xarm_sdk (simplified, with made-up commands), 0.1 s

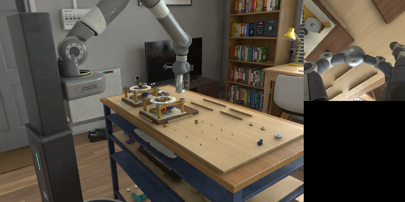R 623 -106 100, -2 4 -100, 83 56 1, 44, tips 0 -36 158, 30 94 177, 0 31 160, -30 95 176. Base. Camera -376 -1000 461, 63 72 -30, 74 -67 -5
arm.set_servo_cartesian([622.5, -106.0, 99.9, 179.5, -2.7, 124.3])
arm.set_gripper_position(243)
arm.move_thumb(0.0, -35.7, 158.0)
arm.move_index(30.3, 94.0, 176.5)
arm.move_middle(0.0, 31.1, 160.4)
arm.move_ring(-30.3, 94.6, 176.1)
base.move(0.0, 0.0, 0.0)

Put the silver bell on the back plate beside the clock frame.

arm.set_servo_cartesian([585.4, -145.2, 105.9, 179.7, -3.3, 141.2])
arm.set_gripper_position(163)
arm.move_thumb(0.0, -32.2, 157.2)
arm.move_index(30.3, 94.1, 176.5)
arm.move_middle(0.0, 25.4, 157.7)
arm.move_ring(-30.3, 94.5, 176.1)
